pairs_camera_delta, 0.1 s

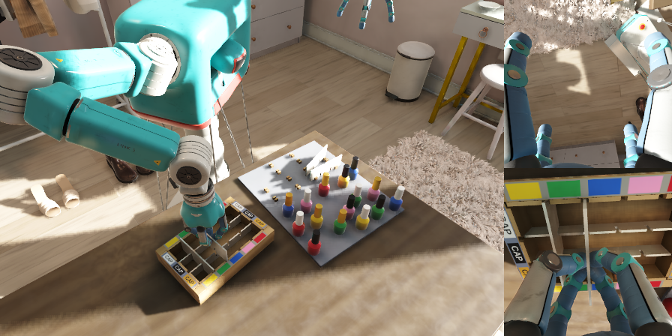R -92 146 755, 5 73 68, 100 -1 -6, 2, tips 0 -7 121, 7 0 122, 0 8 122, -7 0 123. L 327 -440 1032, 1 73 68, -33 65 -69, 126, tips 0 73 123, 73 0 123, 0 -73 123, -73 0 123. Base. Camera 692, -1 -73 -68

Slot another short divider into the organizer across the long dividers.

R: position x=+1 y=+2 z=+2 rotation rx=+0.1 ry=+0.0 rz=+0.0 grip=-2 thumb thumb_x=+0 thumb_y=+19 thumb_z=-14 index index_x=-31 index_y=+0 index_z=-26 middle middle_x=+0 middle_y=-30 middle_z=-26 ring ring_x=+32 ring_y=+0 ring_z=-28 | L: position x=+0 y=+0 z=+0 | base forward=+0 left=+0 turn_left=+0.0
